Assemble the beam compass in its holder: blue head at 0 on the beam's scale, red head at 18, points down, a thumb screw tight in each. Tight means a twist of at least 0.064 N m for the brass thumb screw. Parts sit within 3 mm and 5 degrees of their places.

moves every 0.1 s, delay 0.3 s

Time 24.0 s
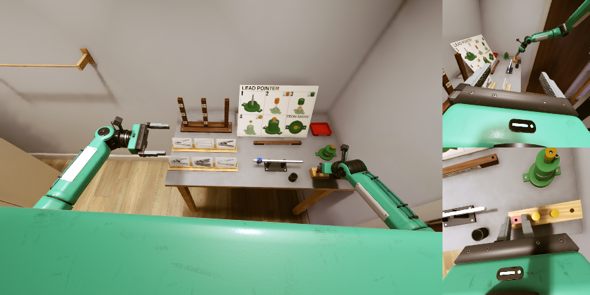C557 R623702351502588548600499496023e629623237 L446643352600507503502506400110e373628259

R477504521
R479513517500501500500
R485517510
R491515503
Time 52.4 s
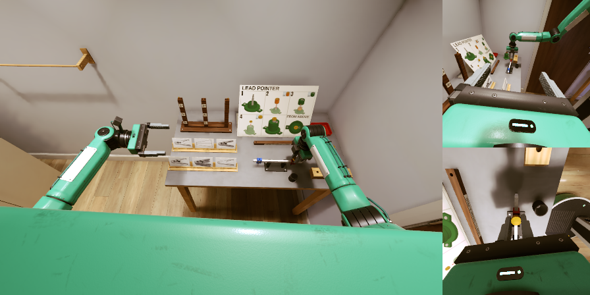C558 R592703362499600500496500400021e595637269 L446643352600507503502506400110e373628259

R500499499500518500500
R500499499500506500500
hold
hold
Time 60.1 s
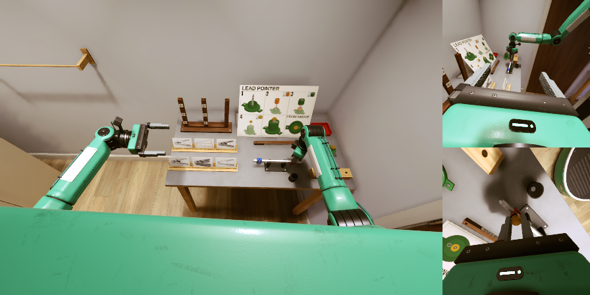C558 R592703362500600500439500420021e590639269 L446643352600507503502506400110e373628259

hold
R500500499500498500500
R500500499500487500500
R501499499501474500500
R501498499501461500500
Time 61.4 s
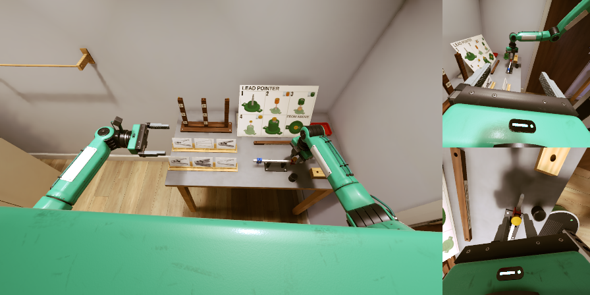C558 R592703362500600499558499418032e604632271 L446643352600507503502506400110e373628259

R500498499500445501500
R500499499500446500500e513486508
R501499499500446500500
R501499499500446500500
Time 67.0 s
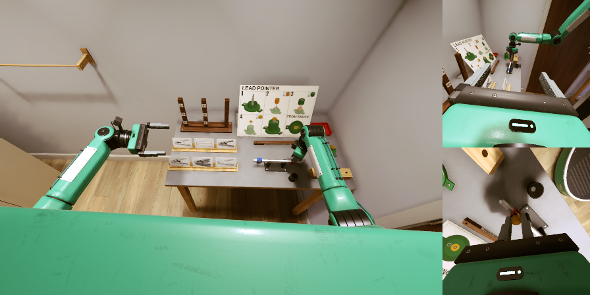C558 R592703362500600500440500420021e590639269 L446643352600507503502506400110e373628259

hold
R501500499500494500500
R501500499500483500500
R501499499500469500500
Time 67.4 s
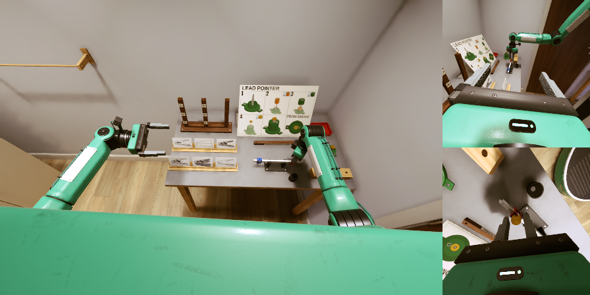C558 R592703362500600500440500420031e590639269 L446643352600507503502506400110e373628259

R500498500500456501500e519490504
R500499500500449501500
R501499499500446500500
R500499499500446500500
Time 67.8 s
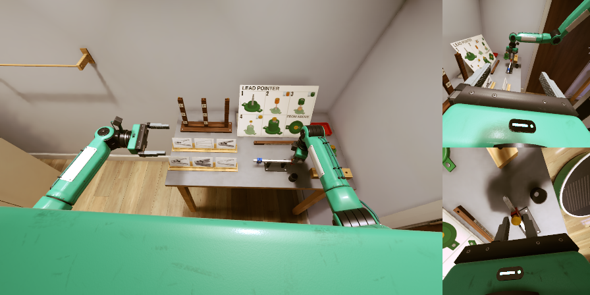C558 R592703362500600500470500405031e593638269 L446643352600507503502506400110e373628259

R500499499500446501500
R500499499500446501500
R501499499500446501500
R501499499500446500500e516486508
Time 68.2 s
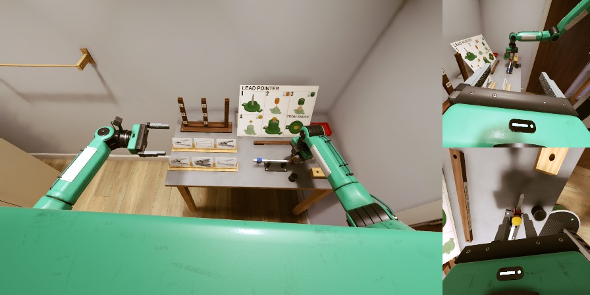C558 R592703362501600500547499412031e602634270 L446643352600507503502506400110e373628259

R501498499500445500500
R500499499500445500500
R500499499500446501500
R500499499500446501500
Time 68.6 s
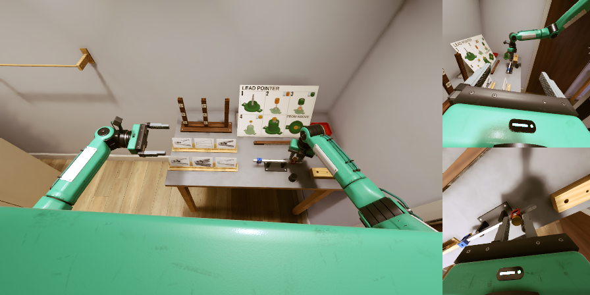C558 R592703362501600500599499485031e610627273 L446643352600507503502506400110e373628259

R500498499500446500500
R500499499500446500500
R501499500500446500500
R500499499500445500500
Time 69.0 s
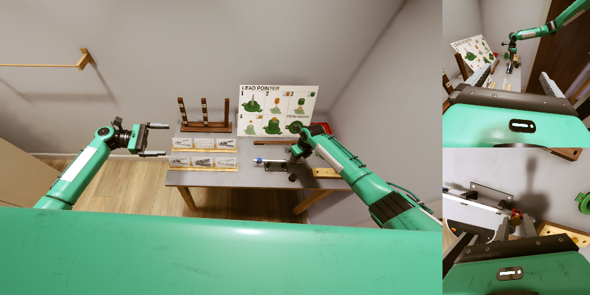C558 R592703362500600500585500553031e614623274 L446643352600507503502506400110e373628259

R500499499500445500500
R500499499500446500500
R500499499500446500500
R500499499500446501500
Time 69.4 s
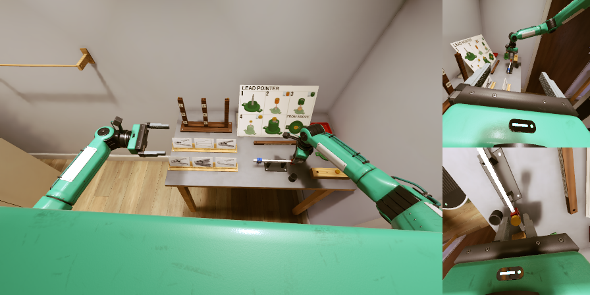C558 R592703362500600500519500598031e617619277 L446643352600507503502506400110e373628259

R501499499500446501500
R500499499500450500500
R500499499500460500500
R500498499500473500500
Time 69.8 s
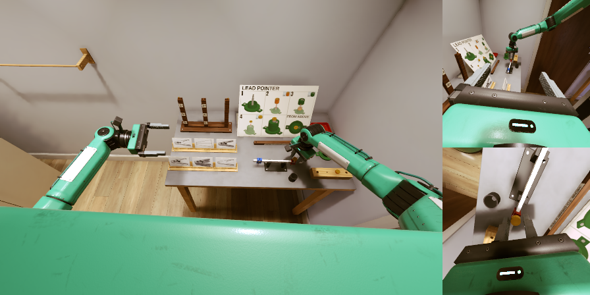C558 R592703362500600500434500575031e621614280 L446643352600507503502506400110e373628259

R500499499500487500500
hold
R500499499
R500499499501501500469
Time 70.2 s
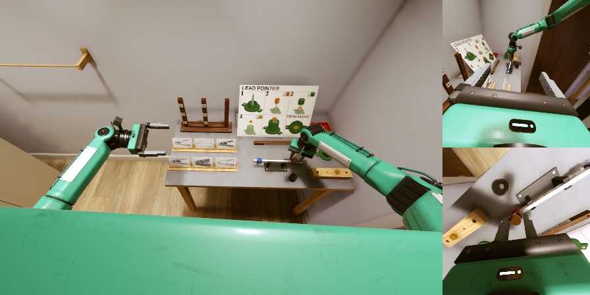C558 R592703362500600500409500541031e621612281 L446643352600507503502506400110e373628259

hold
R500499499500500500500
hold
R500499499500501500500
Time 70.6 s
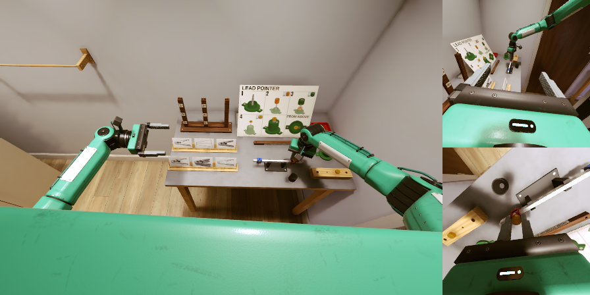C558 R592703362500600501409500541021e622612281 L446643352600507503502506400110e373628259

R500499499500511500500
R500499499500523500500e498501501
R500499499500535500500
R500499499500545500500
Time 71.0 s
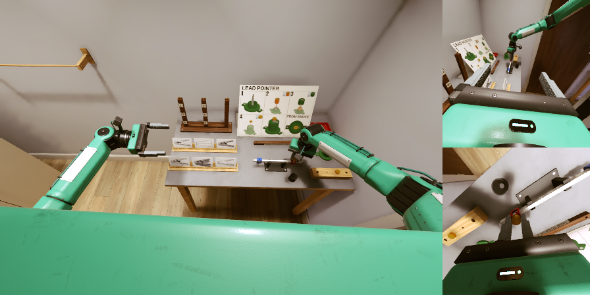C558 R592703362500600500412500547021e621612281 L446643352600507503502506400110e373628259

R500499499500550500500
R500499499500551500500
R500499499500551500500
R500499499500551500500
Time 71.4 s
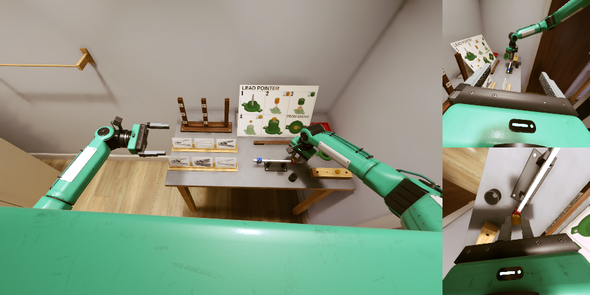C558 R592703362500600500456500590021e620615279 L446643352600507503502506400110e373628259

R500499499500551500500
R500499499500551500500
R500499499500551499500
R500499499500550499500
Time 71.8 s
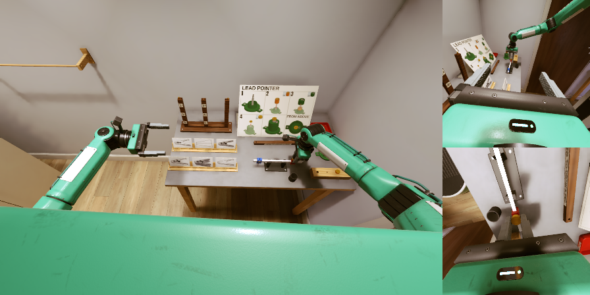C558 R592703362500600500521500598021e618618277 L446643352600507503502506400110e373628259

R500499499500542500500
R500499499501532500500
R500499499501518500500e497501501
R500499499500506500500
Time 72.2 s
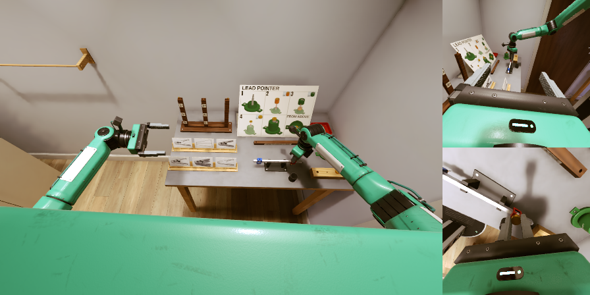C558 R592703362500600500582500558021e615622275 L446643352600507503502506400110e373628259

R500499500500501500500
hold
R500499499
hold
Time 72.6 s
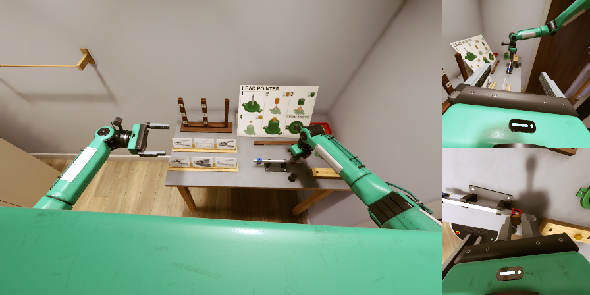C558 R592704362500600500593500538021e614624274 L446643352600507503502506400110e373628259

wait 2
R501499499
R502499499500501500500
R502499499500509500500
R501499499500519500500
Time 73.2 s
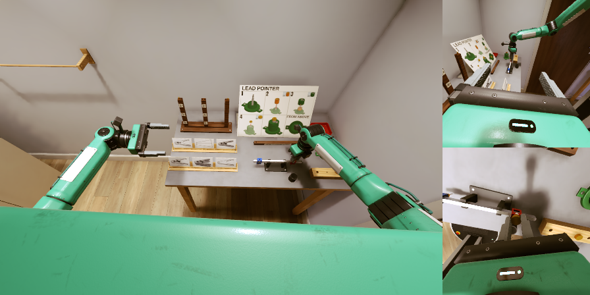C558 R592704362500600500593500538021e614624274 L446643352600507503502506400110e373628259

R500499499500530500500
R499499500500537500500
R499499500500540500500
R500499500501539500500
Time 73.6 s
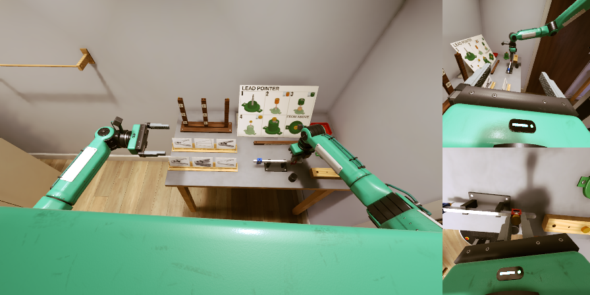C558 R592704362500600500599500512021e612625273 L446643352600507503502506400110e373628259

R500499500501533500500
R500499500501525500500
R500499499500514500500
R499499498500505500500
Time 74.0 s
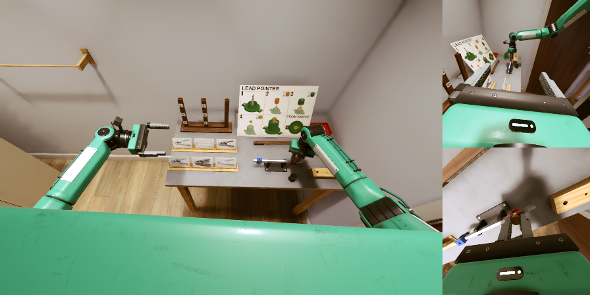C558 R592703362500600500591500458021e608629272 L446643352600507503502506400110e373628259

R500499499
R501499499
hold
R501499499500501500500
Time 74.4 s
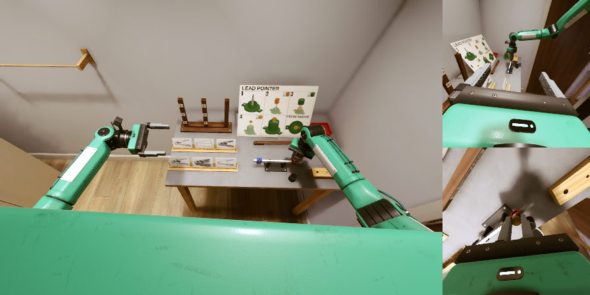C558 R592703362500600500585500447021e607630271 L446643352600507503502506400110e373628259

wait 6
R501499498
hold
hold
R501499499500501500515
hold
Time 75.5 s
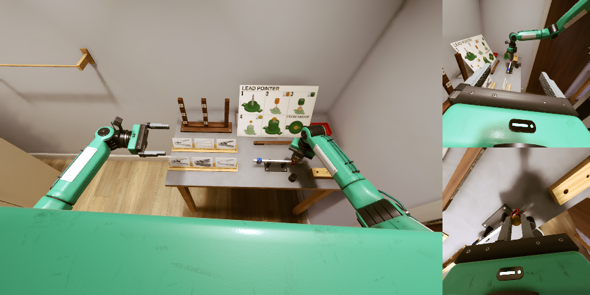C558 R593703362500600500585500447021e608630271 L446643352600507503502506400110e373628259

hold
R500499499
hold
hold
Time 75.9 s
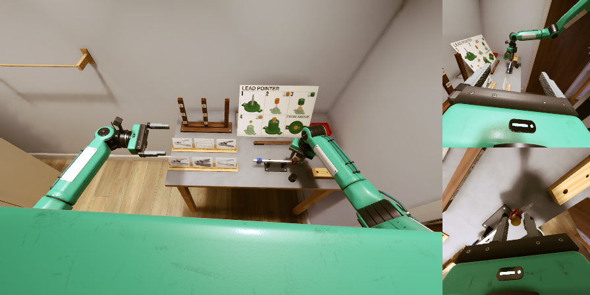C558 R593703362500600500584500446036e608630271 L446643352600507503502506400110e373628259

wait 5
R499499499
hold
hold
hold
R501492499
R502485499500499500500
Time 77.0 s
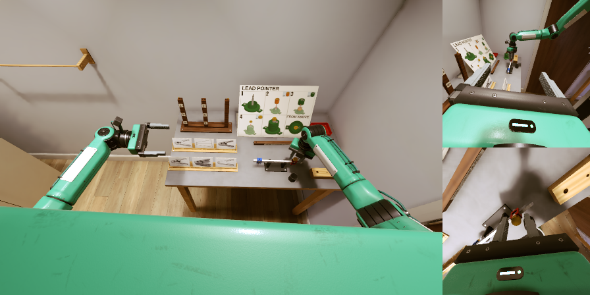C558 R592703362500600500584500446036e607630271 L446643352600507503502506400110e373628259

R509478498500498500500
R518474496500496500500
R532477493500492500500e525486494
R541484490500487500500
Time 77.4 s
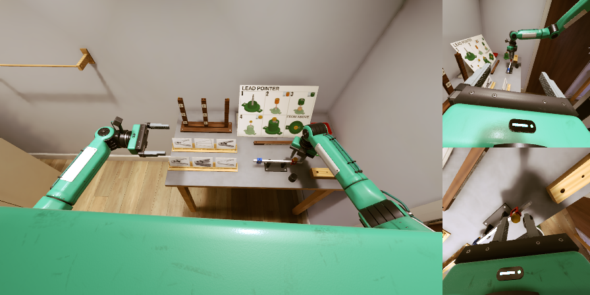C558 R594698362500600500585500448036e610629270 L446643352600507503502506400110e373628259

R545494489500485500500
R543503489500483500500
R539509489500483500500
R537511489500483500500
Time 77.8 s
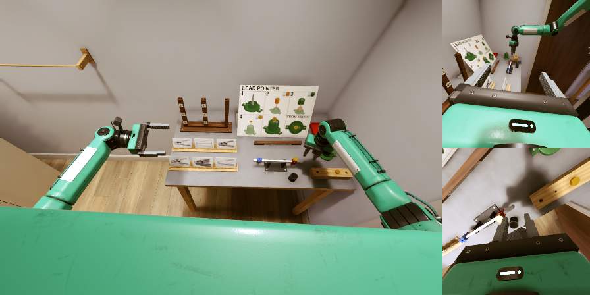C558 R610691358500600500593500463036e621622266 L446643352600507503502506400110e373628259

R536513489500483500500
R537513490500483500500
R539514490500483500500
R540515491500483500500
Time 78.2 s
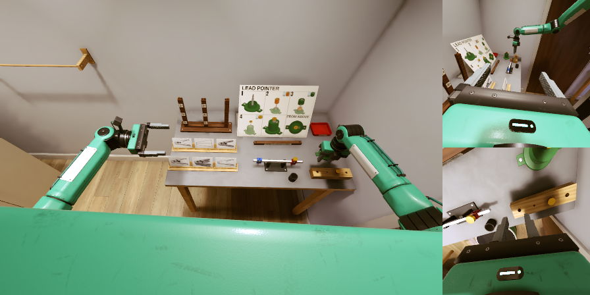C558 R626696354500600500599500488036e627619263 L446643352600507503502506400110e373628259

R537515492500486499500
R532514494500489499500
R520513496500493499500
R508511498500496500500
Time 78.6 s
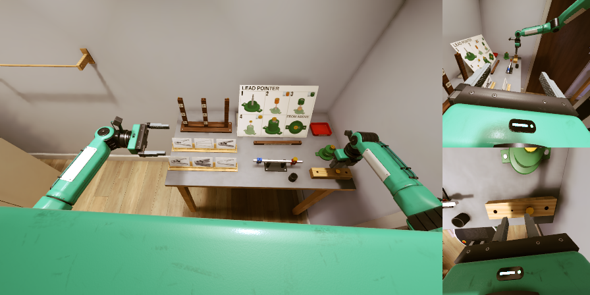C558 R643703350500600500599500512036e628616264 L446643352600507503502506400110e373628259

R501506499
hold
R499499499501500499500
hold
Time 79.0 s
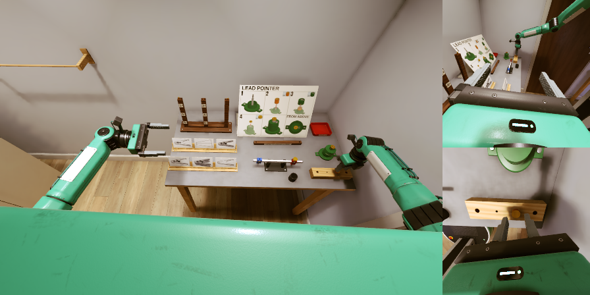C558 R648708349500600499598501519036e627616266 L446643352600507503502506400110e373628259

hold
hold
hold
hold
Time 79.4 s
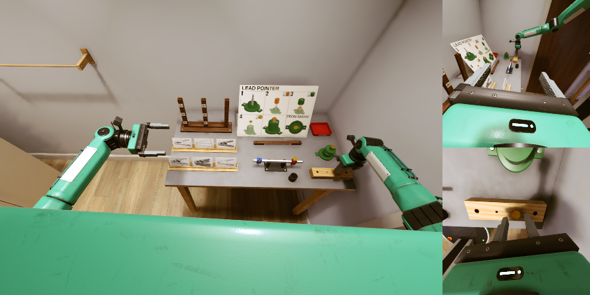C558 R648708350500600500598500519036e627617266 L446643352600507503502506400110e373628259

R500506499
R500514499
R499516499
R499513499
R500507499
hold
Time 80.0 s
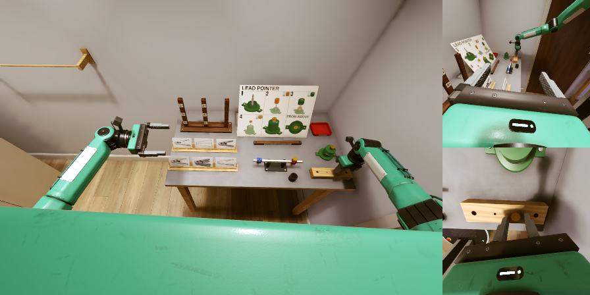C558 R648713350500600500598500519036e624618268 L446643352600507503502506400110e373628259

hold
R500498499500500500464
hold
hold
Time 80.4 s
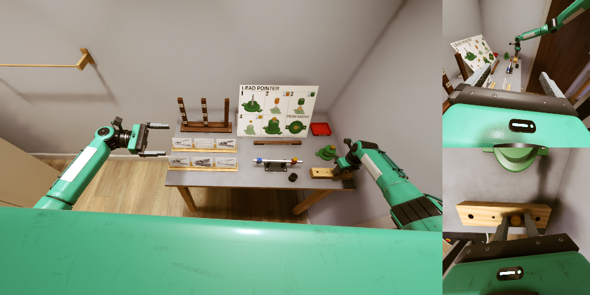C558 R648715350500600500598500519036e623619270 L446643352600507503502506400110e373628259

R499499499
hold
hold
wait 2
R500491499
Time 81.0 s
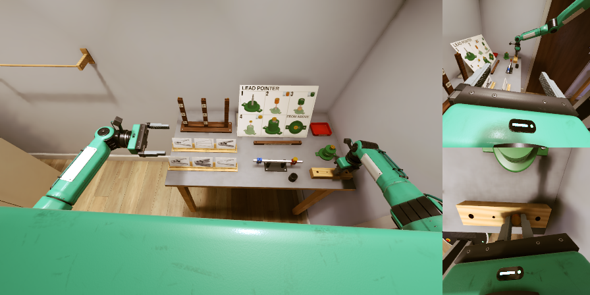C558 R648715350500600500598500519021e623619270 L446643352600507503502506400110e373628259

R499482499
R493473500
R484468500
R470468501
R458473502e506497492
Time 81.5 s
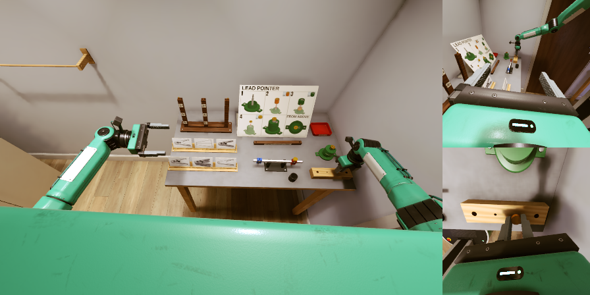C558 R647709350501600500598499519021e626617266 L446643352600507503502506400110e373628259

R451479503e501500498
R448485503
R446490503
R447491504
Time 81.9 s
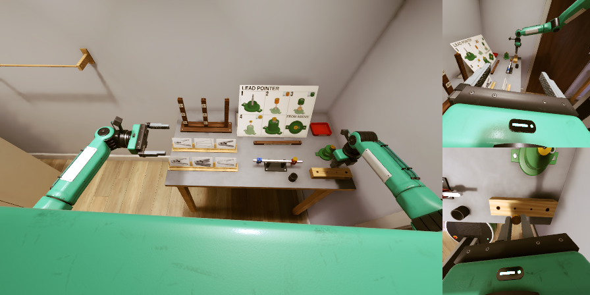C557 R634698351501600500598499519021e630616262 L446643352600507503502506400110e373628259

R447492504
R447493504
R447494505
R447495506
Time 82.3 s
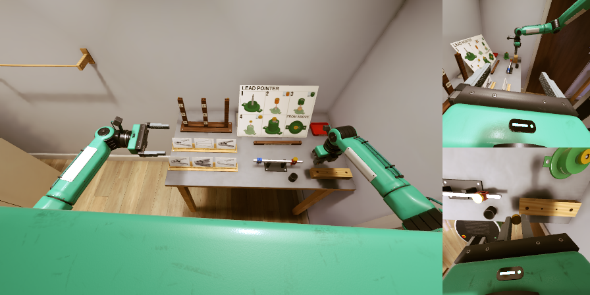C558 R611694353501600500598499519021e627619262 L446643352600507502502506400110e373628259

R447497506
R447499507
R447500507500501501500
R448501508
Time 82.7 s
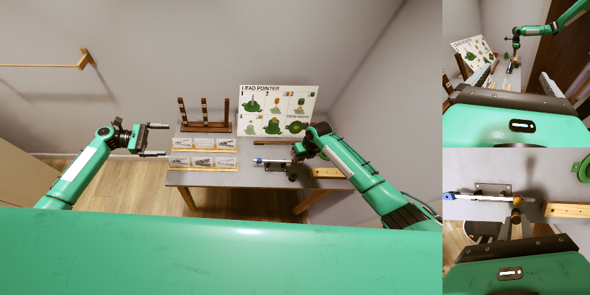C558 R586692356501600500598499519021e616625268 L446643352600507503502506400110e373628259

R449502509
R450503509
R456504507
R465506506
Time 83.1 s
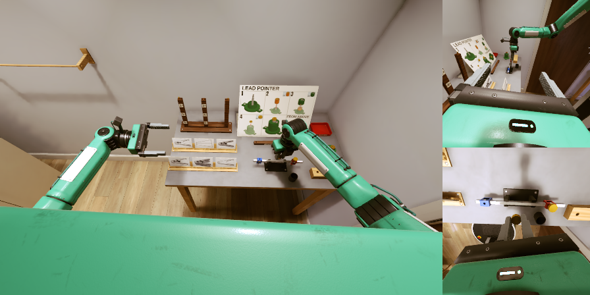C558 R563693360500600500598500518021e603629276 L446643352600507503502506400110e373628259

R479509503
R492511500
R499507499
hold
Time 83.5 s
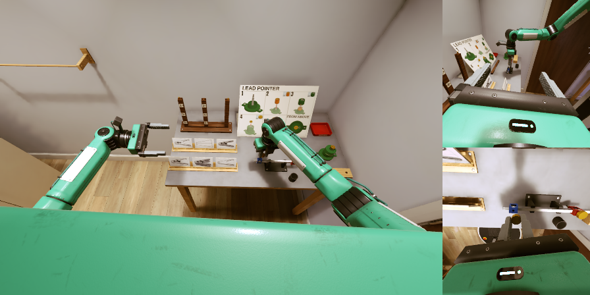C558 R549695363500600499598500518021e594631281 L446643352600507503502506400110e373628259

hold
hold
hold
hold
hold
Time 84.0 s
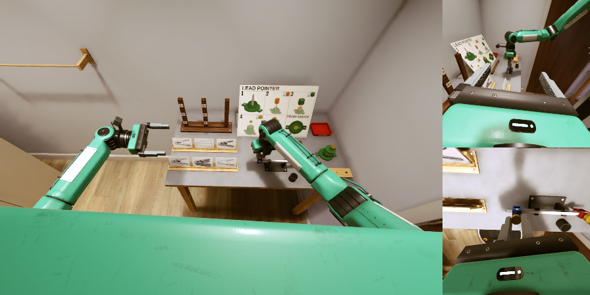C558 R547698363500600500598500518021e592632281 L446643352600507503502506400110e373628259

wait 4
R502503499
R503506499
R502506499
R501505499
hold
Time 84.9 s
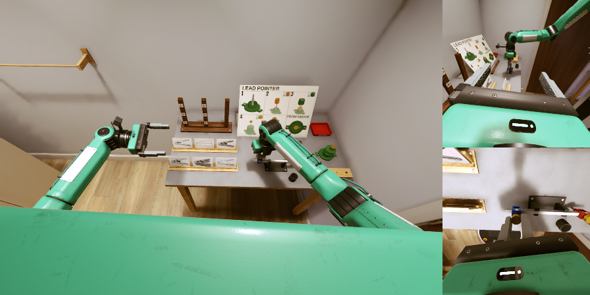C558 R548699363500600500598500518021e591632281 L446643352600507503502506400110e373628259

hold
hold
hold
hold
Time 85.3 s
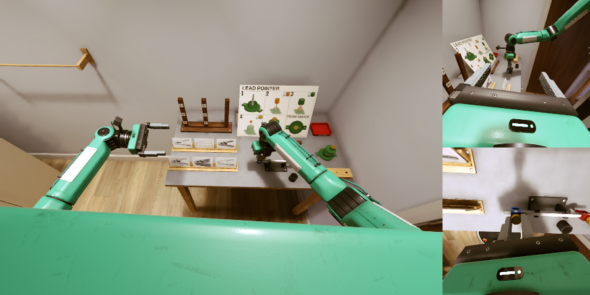C558 R548701363500600500598500518021e591632281 L446643352600507503502506400110e373628259

hold
R500501499
R500503499
R500503499
R500502499
R500501499
R500500499500501500500
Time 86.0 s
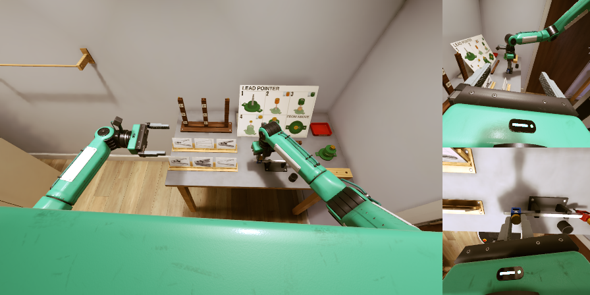C558 R548702363500600500598500518021e591632281 L446643352600507503502506400110e373628259

R501500499500510500500e498500502
R501500499500522500500
R500500499500534500500
R500500499500542500500
